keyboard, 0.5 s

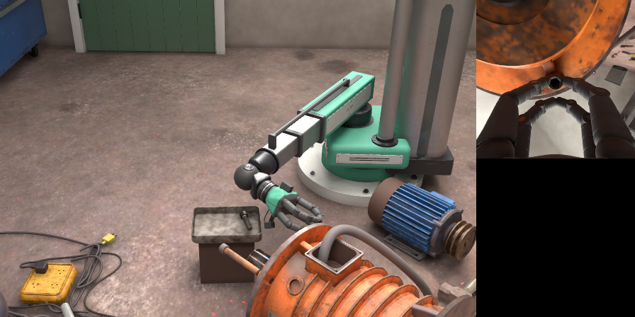R 186 875 1136, 68 14 -72, 64 36 68, 17, tips 19 -17 146, 18 16 146, -18 5 143, -18 -5 143. Camera 1184, 0 51 86, 100 1 0

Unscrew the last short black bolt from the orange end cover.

> d6 f10 w8 k31 q8 j36 x15 thumb 0 6 -4 index 0 -8 -6 middle 0 -9 -6 ring 0 8 -6
